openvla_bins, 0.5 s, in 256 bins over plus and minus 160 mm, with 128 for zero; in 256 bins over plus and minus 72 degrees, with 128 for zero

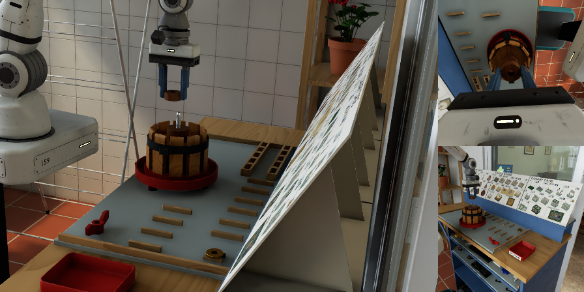R -109 -126 1410, -5 95 32, -96 -14 26, 41. Base. Camera 604, 6 -94 -33

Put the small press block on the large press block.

134 144 146 128 128 128 72 128 128 128
